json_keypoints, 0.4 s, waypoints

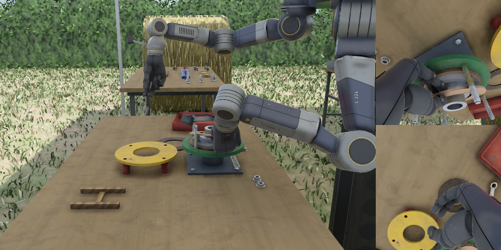R 621 -189 217, 17 77 -61, -9 -60 -79, 24, tips 15 28 124, 24 67 126, 7 67 125, -10 40 66, -22 39 60. L 394 62 119, 5 -99 -14, 16 -13 98, 0, tips 15 -40 124, 24 -53 126, 6 -57 124, -10 -43 56, -22 -42 51. Base. Camera 505 990 424, -3 -96 -28, -100 3 -1
{"right": {"points": [600.9, -281.6, 290.6, 622.9, -175.4, 234.8, 619.2, -201.9, 200.1], "thumb": [15.4, 27.7, 124.0], "index": [24.0, 66.7, 125.6], "middle": [6.7, 66.6, 125.2], "ring": [-9.5, 39.9, 65.6], "little": [-21.6, 38.9, 59.7]}, "left": {"points": [387.7, 180.3, 136.1, 395.7, 60.4, 129.2, 392.5, 62.9, 109.6], "thumb": [14.8, -40.1, 124.0], "index": [24.0, -52.6, 125.8], "middle": [6.3, -56.8, 124.5], "ring": [-9.8, -43.2, 55.7], "little": [-21.9, -41.5, 50.6]}, "base": [0.0, 0.0, 0.000]}

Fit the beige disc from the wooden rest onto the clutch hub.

{"right": {"points": [601.3, -281.6, 290.5, 623.0, -175.3, 234.7, 619.1, -201.6, 200.2], "thumb": [15.5, 28.2, 124.0], "middle": [7.2, 67.0, 125.1], "ring": [-9.5, 40.0, 65.4], "little": [-21.2, 39.0, 59.1]}, "left": {"points": [394.7, 175.9, 159.2, 394.8, 59.6, 126.8, 394.8, 69.1, 103.0], "thumb": [14.8, -36.4, 124.2], "index": [24.5, -56.3, 126.0], "middle": [6.4, -60.0, 124.7], "ring": [-9.9, -43.5, 55.5], "little": [-21.6, -41.5, 50.6]}, "base": [0.2, -0.2, 0.000]}
